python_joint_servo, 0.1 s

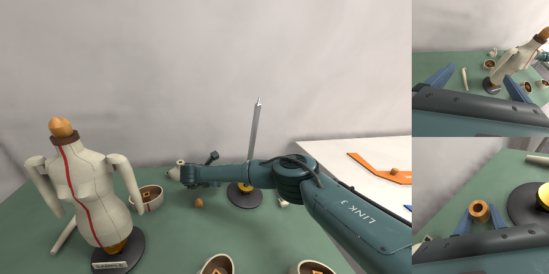R joints 80 3 -110 60 -141 88 115, 635 -120 741, 57 -58 -58, -71 -71 1, 39. L joints -6 49 65 126 -79 95 -9, 333 410 1023, 77 -45 -44, -47 -88 8, 110. Torso joints 262. Base. Head -6 29. Camera 120 -10 1217, 87 -9 -48, -10 -99 0
right.servo_j([1.395, 0.050, -1.915, 1.045, -2.459, 1.530, 2.014])
right.gripper.move(0.039)
left.servo_j([-0.098, 0.849, 1.142, 2.206, -1.379, 1.658, -0.157])
left.gripper.move(0.110)
torso.move(0.262)
base.move(0.000, 0.000, 0.000)
head.move(-0.105, 0.506)

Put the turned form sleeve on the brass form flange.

right.servo_j([1.408, 0.057, -1.909, 1.062, -2.454, 1.542, 2.010])
right.gripper.move(0.028)
